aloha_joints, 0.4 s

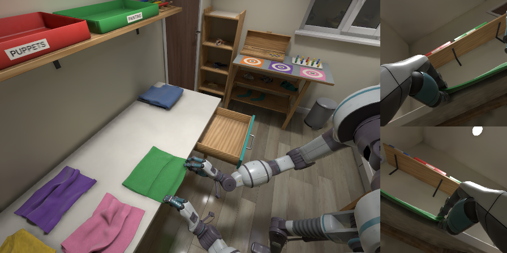R joints 25 23 -40 92 -121 -50 137, 682 -76 803, 98 11 -16, 16 -2 99, 0, tips 20 46 154, 31 66 155, 4 65 155. L joints 23 28 -37 94 -121 -49 142, 683 144 801, 98 -11 -17, -17 -1 -98, 3, tips 21 -48 153, 30 -64 156, 6 -79 151. Torso joints 480. Base. Camera 462 468 1649, 27 -68 -68, -91 -40 4
[0.408, 0.490, -0.640, 1.634, -2.120, -0.851, 2.486, 0.03, 0.021, -0.048, 0.153, 0.030, -0.064, 0.156, 0.006, -0.079, 0.151, 0.440, 0.396, -0.701, 1.610, -2.117, -0.876, 2.395, 0.00, 0.020, 0.046, 0.154, 0.031, 0.066, 0.155, 0.004, 0.065, 0.155, 0.480, 0.000, 0.000, 0.000]

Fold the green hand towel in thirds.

[0.387, 0.501, -0.631, 1.671, -2.104, -0.832, 2.465, 0.00, 0.026, -0.086, 0.135, 0.027, -0.036, 0.142, 0.006, -0.079, 0.150, 0.416, 0.403, -0.686, 1.651, -2.101, -0.845, 2.368, 0.00, 0.026, 0.085, 0.135, 0.028, 0.039, 0.143, 0.006, 0.052, 0.147, 0.480, 0.000, 0.000, 0.000]
